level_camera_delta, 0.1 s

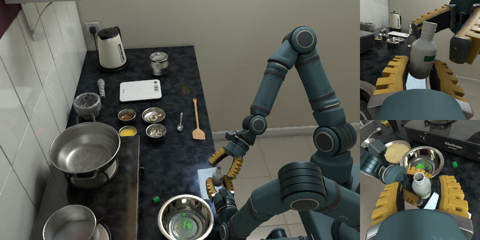R 129 885 717, -61 51 -60, -70 0 71, 58. L 117 938 706, -17 0 99, 99 0 17, 35. Camera 1073, -1 67 74, 100 2 0

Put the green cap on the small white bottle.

R515482524500500500490 L501500500500500500468
